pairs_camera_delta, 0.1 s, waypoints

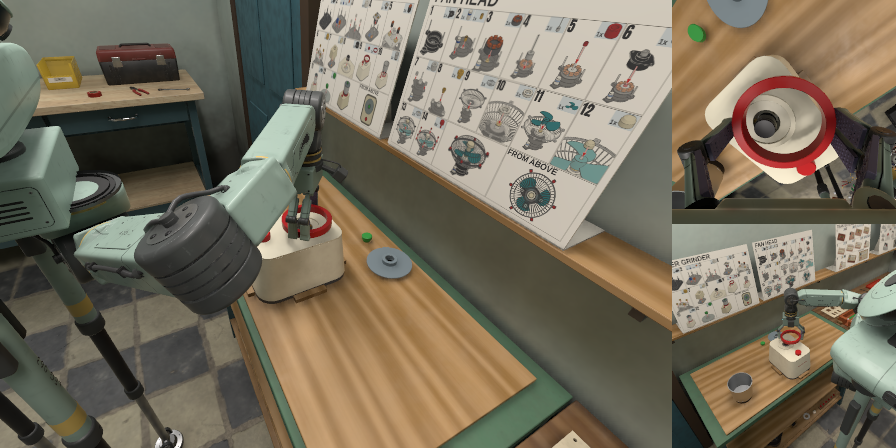R -65 -7 751, -3 81 58, -20 57 -80, 110. Base. Camera 615, 3 -81 -58

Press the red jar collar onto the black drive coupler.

position x=-9 y=-11 z=+19 rotation rx=+0.0 ry=+0.4 rz=+0.0 grip=-8 | base forward=+0 left=+1 turn_left=+0.0
